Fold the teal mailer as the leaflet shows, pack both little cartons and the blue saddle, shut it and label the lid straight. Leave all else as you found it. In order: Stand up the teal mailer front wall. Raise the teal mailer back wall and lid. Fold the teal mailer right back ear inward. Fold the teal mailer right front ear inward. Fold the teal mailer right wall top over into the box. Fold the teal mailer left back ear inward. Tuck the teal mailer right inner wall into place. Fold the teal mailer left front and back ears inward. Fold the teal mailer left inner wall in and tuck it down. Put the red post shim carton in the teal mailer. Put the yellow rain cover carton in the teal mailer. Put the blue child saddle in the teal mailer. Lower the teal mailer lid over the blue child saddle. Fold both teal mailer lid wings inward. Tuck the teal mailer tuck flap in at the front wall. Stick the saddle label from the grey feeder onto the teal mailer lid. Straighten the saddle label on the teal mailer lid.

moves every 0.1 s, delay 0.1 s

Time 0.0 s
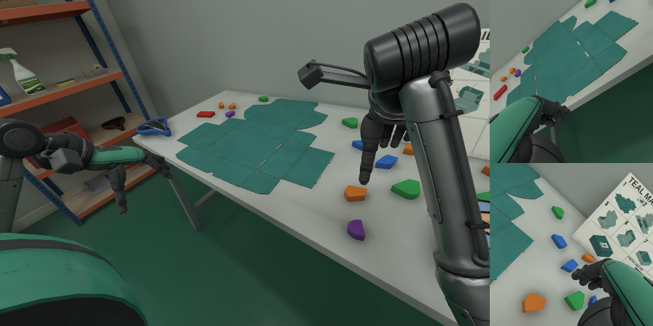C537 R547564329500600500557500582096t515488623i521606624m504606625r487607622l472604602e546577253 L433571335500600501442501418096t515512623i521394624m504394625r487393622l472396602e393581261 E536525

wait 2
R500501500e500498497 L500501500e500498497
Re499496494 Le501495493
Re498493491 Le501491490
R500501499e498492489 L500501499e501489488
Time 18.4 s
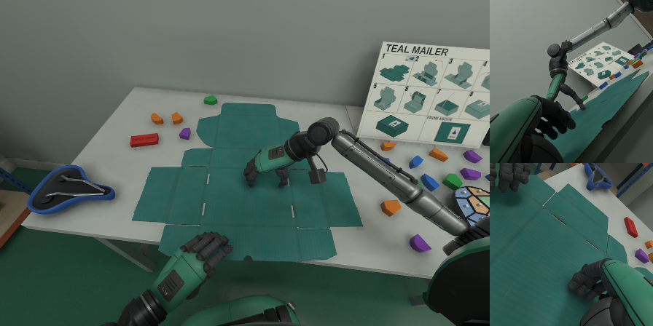C551 R518624333504600500400504508066t515505625i521587626m504586626r488586622l472588609e600582275 L489623284548570553453571448059t515490624i521417625m504414625r488416622l472414609e392577198 E487544

R502510499t500512500i500495500m500497500 L501502507t500485499i500508500m500503500
Rt501520499i500490500m500495500 Lt500501500i500499500m500501500
Rt500499499i501500500m500501500 Li500497500
Ri500501500
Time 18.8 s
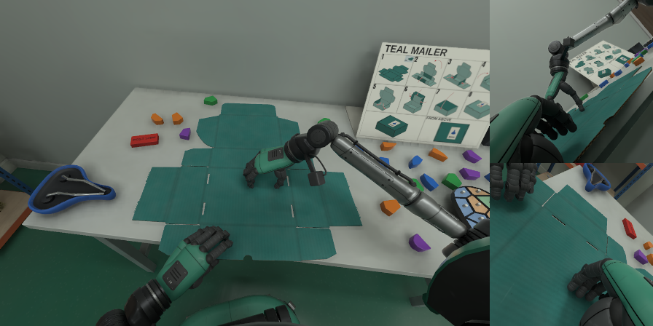C551 R518625333501600500400501508053t515516625i521584625m504583625r488586622l472588609e599583275 L490625289548570552452571448049t515483624i521421625m504418625r488417622l472415610e393580202 E487544

Rt500490499m500504500
Rt500495500m500504501
Rt500499501m500504501 L500496505499499501500t500499500r500503500l500503500
R502508500 L500489513t500492500i500504500m500502500
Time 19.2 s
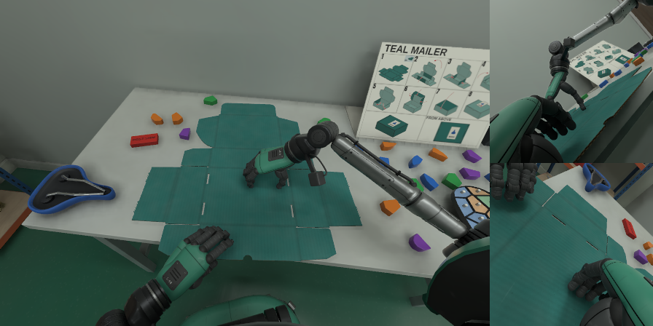C551 R518625333501600500400501508063t515507624i521586625m504584625r488586622l472588609e599583275 L490625289548571552452571448055t515488624i521419625m504418625r488417622l472416610e393580201 E487544

R502507499i500500501m500504501 L503480517499498501500t500498500i500502500r500501500l500500499
Rt500501500m500504501 L504474516498497501500t499501500i500504500m500505500r500504500l500503500e568529449
Ri501500501m500504501 L504471515497494503500i500505500m500505500r500505500l500504500e584528451
R502508499 L508472518495492505500t499499500m500505500r500505500l500505500e592525470
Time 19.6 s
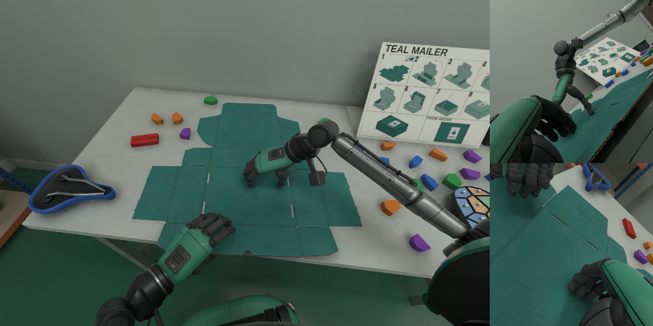C551 R518625333501600501400501508062t515508625i520586625m504585625r488586622l472588609e600583275 L491616294545573552453569445055t516492624i521422625m504422625r488421622l472419609e409588188 E487544

L511476524493489506500t499498500i500505500m500505500r500505500l500504500e596522489
L513481529491486506500i500504500m500505500r500505500l500505500e595516505
Ri502499501 L512486529490485506500t500491501i500502500m500501500r500505500l500505500e573511516
L507491519493489504500t501476499i500507499m500502499e523509519
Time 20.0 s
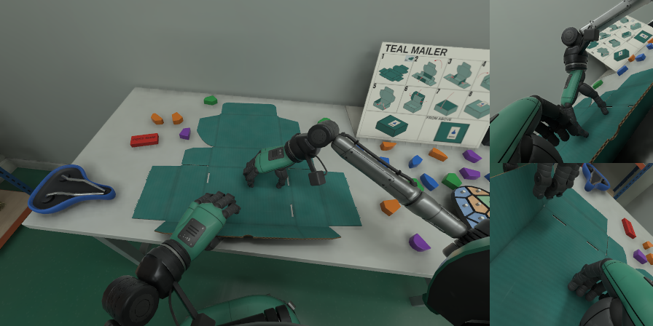C551 R518625334501600501400501508062t515508625i520586626m504586625r488586622l472588609e599583275 L494608303530581550458558430053t516496624i521429625m504428625r488428622l472426609e447596182 E487544

L502495509t502461494i500514496m500506498e478509517
Lt503455489i500517495m500508497e458509516
Lt502468490i500511496e455506518
Ri501499500m500501501 Lt497510503i500488504m500496502r500499500l501499500e455504520
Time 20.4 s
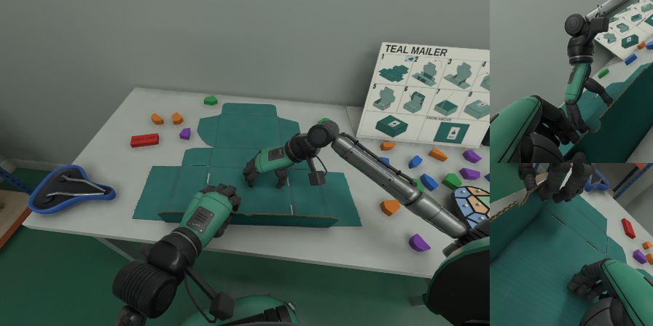C551 R518625334501600501400501508063t515508625i521585626m504587626r488586622l472588609e600583275 L495607306525584548461554425009t518463620i521443621m504434623r488430622l472428609e446600189 E487544

Rm500500501 Lt496518505i500484504e457501522
Rm500499500 Lt496520504l500499500e458499524
Ri502499500 L500500503t497506502i500499501m500501501r500502500l500501500e462497525
L500501513496494502500t499492499i500504499m500501500r500506500l500506500e492505526
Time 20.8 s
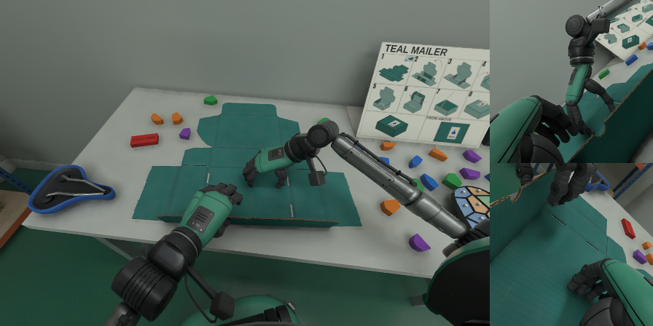C551 R518625334501600501400501508063t515508625i521585626m504587626r488586622l472588609e599583275 L495607306525584548462554425036t516480625i521429625m504430625r488429622l473427609e428600197 E487544

Rm499498500 L501503525491486505500t500477496i500509498m500503499e530515528
Ri501500500 L502505531490484505500t502468491i500513497m500505498e544516527
L502508531492487503500t503465487i500514496m500507497e533511528
L501507522496493502500t501480492i500506498m500503499e515505521
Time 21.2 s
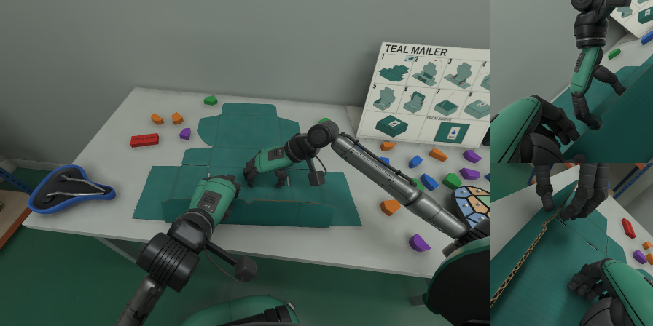C551 R517625334501600501400501508063t515508625i521585625m504587625r488586622l472588609e599583275 L495609314513590541473543414013t517464622i521439624m504434624r488435622l473433609e434604207 E487544

Rm500497501 L501504511499497501500t500493498i500503499m500499501e504502510
Ri502500500 Lt498505503m500500501r500503500l500504500
Lt498510505i500498501m500499501r500504500
L500501501t498508504i500499501m500501501r500499500l500499500
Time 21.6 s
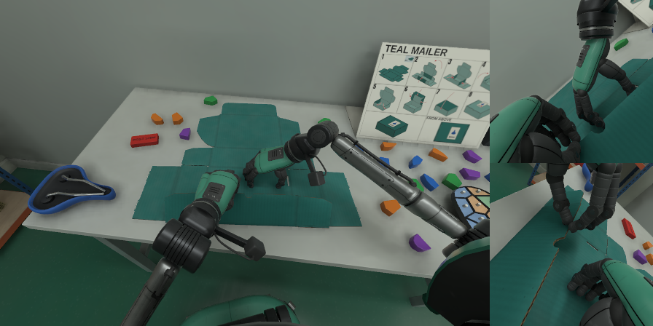C551 R518625334501600501400501508063t515508625i521585625m504587625r488586622l472588609e599583275 L495610318510591539477541412001t517454619i521441623m504436624r488437622l473435609e438606213 E487544

Rm501497501 L501501500t499504502i500500501
L508498488503505499500t500503501m500501500
L517494473506510498500t499510503i500498501m500501500r500502500l500502500
Rm500496501 L521498468502508500500t500506502m499500500r500506500l500506500
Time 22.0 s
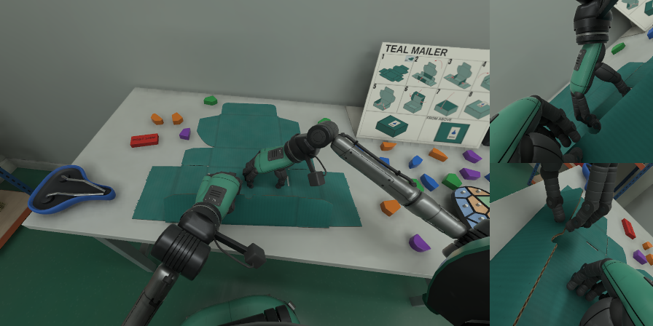C551 R517625333501600501400501508063t515508625i522585625m504586625r488586622l472588609e599583275 L497609315513590542473544414009t516461622i521438625m504437625r488435622l472433609e437605211 E487544

Ri499500501 L521506471494502503500t500498500i500503499m500501500
L518510481486493506500e525504506
Ri499501500m501496500 L513511488480486509500e529507528
L507506495484487508500t500496499i500501500m500501500l500501500e521505529
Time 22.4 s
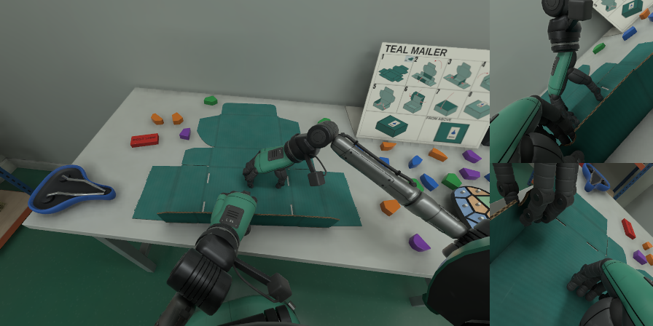C551 R517625334501600501400501508062t515508625i522585626m503586626r488586622l472588609e599583275 L504612304507595531473532409010t515463623i521440624m504438625r488441622l472439609e440605206 E487544

Lt501496499i500502500r500501500e510502516
L500500500t501495499i500502500m500501500
L499500500499500500500t501494498i500503499m500502499r500501500l500501500
L500500501t501493498i500503499m500502499r500501500
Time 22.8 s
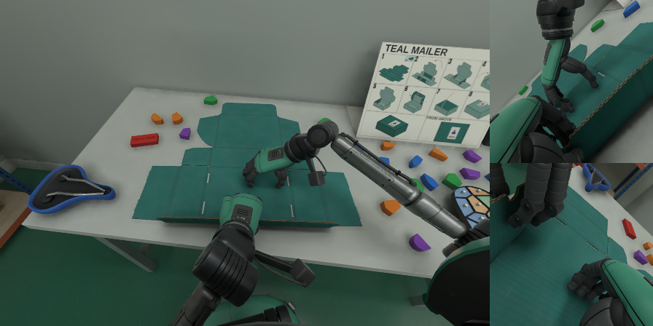C551 R518625333501600501400501508062t515508625i521585625m504585625r488586622l472588609e599583275 L505613302500598521480521404005t516460623i521442624m504439625r488442622l472440609e446606214 E487544

R503506499m501497501 Lt500493497i500504499m500502499l500501500
R505491499 Lt500492497m500502500
R508471499 Lt501492497i499505499r500501500l500501500
R510454501m501500500 Lt501491497i499506498m500502500
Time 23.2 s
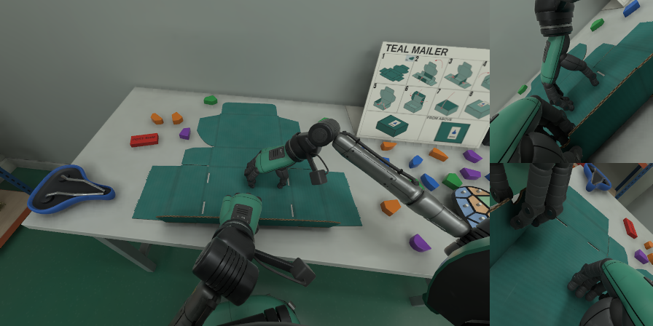C551 R518624333502600500400502508061t515508625i521586625m504583626r488586622l472588609e600582275 L505613302500598521480520404002t516458622i521442624m504441624r488443622l472441609e446606213 E487544

R512451501m500503499 Lt501490496i499507497r500501500l500501500
R508466500499501500500m499503499 Lt501489496i500508497m500502499r500501500e487500512
R503485500 L500500500t501488495i500509497m500502499l500501500e473499527
Lt501487495i500510497e466496537
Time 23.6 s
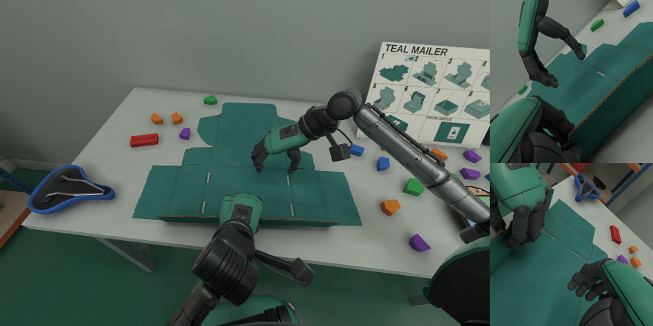C551 R522606333503600500400503509062t515508625i521586625m504585625r488586622l472588609e603576278 L505613302500598521480520404000t516457622i521442624m504443623r488444622l472442609e444606215 E487544

R500500501 L499500501t501486494i499511496m500502499r500501500e467493539
Lt501485494i499512496m500503500e469489539
L500500500500500500500t501484493i499513495m500503499l500501500e472486539
L500499500t502483492i500514495m500504499r500501500e474483539
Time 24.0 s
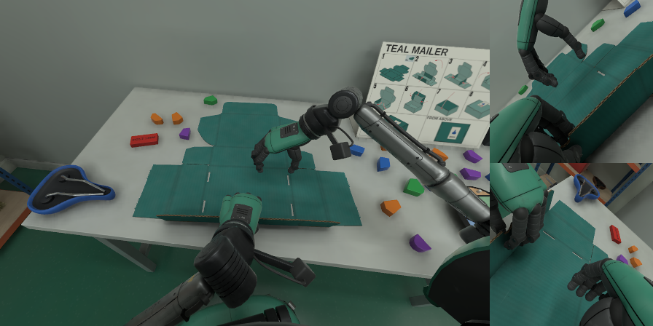C551 R522606333503600499400503509062t515508625i521586625m504585625r488586622l472588609e603576278 L505613302500598521480521404000t516456622i520442625m504444624r488445622l472443609e431604231 E487544

Lt502481491i500515494l500502500e477481538
Lt502480491r500501500e480478537
Lt502479490i498516494m500504498e482476537
L500500501t502478489i498517493m500505498r500501500e485474536
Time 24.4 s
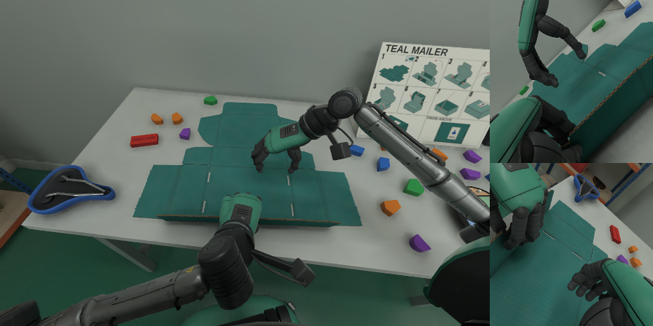C551 R522606333503600499400503509062t515508625i521586625m504585625r488586622l472588609e603576278 L505613302500598521480521404000t516456622i522443625m504445624r488446622l472445609e421596247 E487544

Lt502477489e487472535
Lt502476488i499518492m501506498e490469533
Lt503475487i499519492m501506497r500501500e492467532
L500499500t503473486i499520491m501507497l500501500e495466531
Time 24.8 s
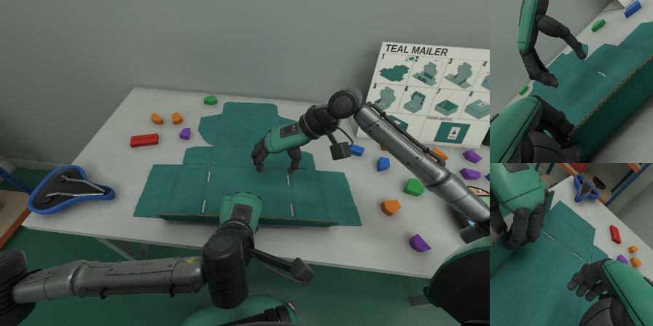C551 R522606333503600499400503509062t515508625i521586625m504585625r488586622l472588609e603576278 L505613302500598521480521404000t516456622i520443625m504445624r488446622l472445609e415584261 E487544

L500499500e497465530
Lt501471484i496521490r500501500e500463528
Le503461527
R506495503500501501500 L501495502t501470482i496522489m500507496e505464523
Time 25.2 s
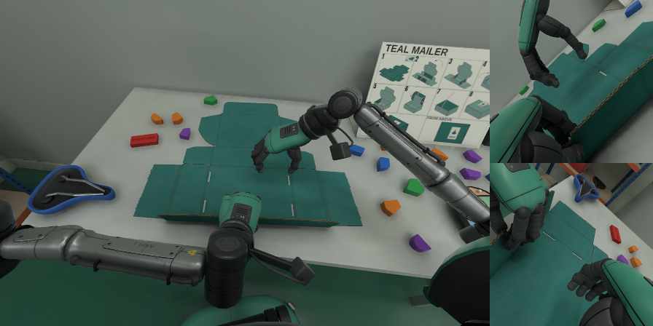C551 R522606333503600499400503509062t515508625i521586625m504585625r488586622l472588609e603576278 L505613302500598521480520404000t517456623i521443625m505445624r488447622l472446609e414569274 E487544

R522483509498504502500 L504484506498500500500t503469482i500523489m500508496r501507497e505474516
R538475516497506503500 L506472508496500500500e503482509
R548479521495508504500 L504463508495500500500r500505498e500483506
R552486523494509505500 L502459508495500500500e499481506
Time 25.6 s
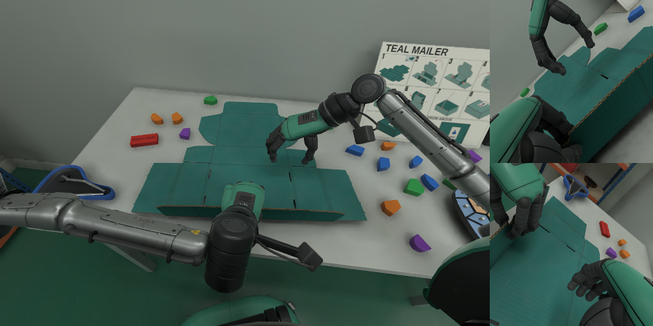C551 R533599338499600496401500515062t515508625i521586625m504585625r488586622l472588609e607573277 L506605305500598517480517404000t516456622i520443625m504445624r488448622l472446609e416558281 E487544

R553490525494510505500 L500457509495500500500r500503499e499474508
R553490525495510505500 L500455511494500500500m501508496r501502499e500473508
R554490525495510505500 L500453513494500500500e501476506
R554490524495510505500 L501452515494500500500e503478505
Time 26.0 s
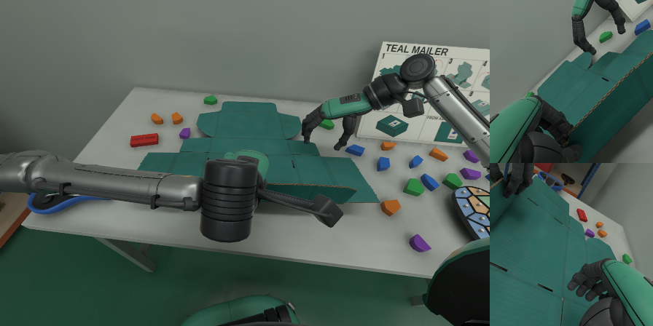C551 R555595348490599489405494529062t515508625i521586625m504585625r488586622l472588609e612567274 L506587308500600510480509403000t516456622i520443625m505445624r487448622l472446609e416548283 E487544

R553490525495510504500 L501451515494500500500e505478505
R553490525495510504500 L500459513495500500500e505482504
R553490525494509504500 L500477508497500500500
R545492521495508504500
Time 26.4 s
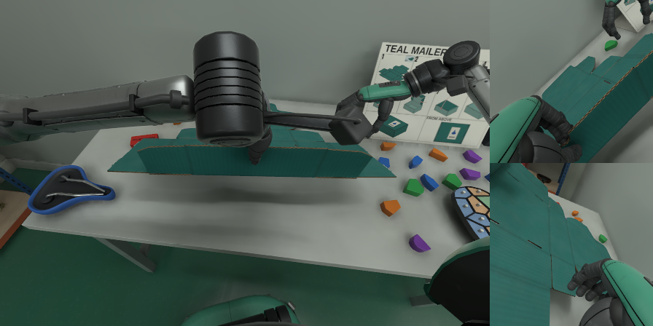C551 R577591359481597483411490544062t515508625i521586625m504585625r488586622l472588609e612564278 L507569314500600502480502402000t516455622i520443625m505445624r488448622l472446609e417539286 E487544

R524496512
L499500499
hold
hold
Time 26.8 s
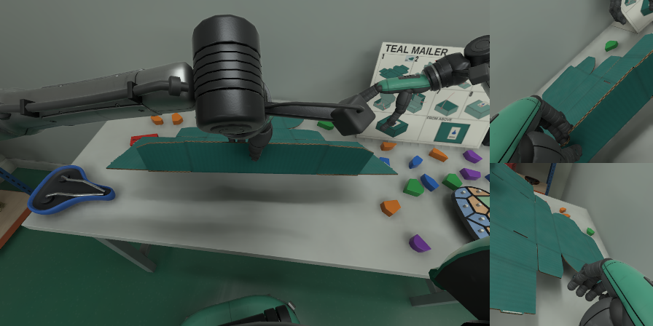C551 R586589363477596481413489549062t515508625i521586625m504585625r488586622l472588609e610561283 L507569314500600502480502402000t516455622i520443625m505445624r488448622l472446609e417539286 E487544

hold
hold
Rt510506501i500507500m500502501
Rt539526496i501519497m500517502r499508500l500502500
Rt553550481i504542485m500543495r498522499l496511496
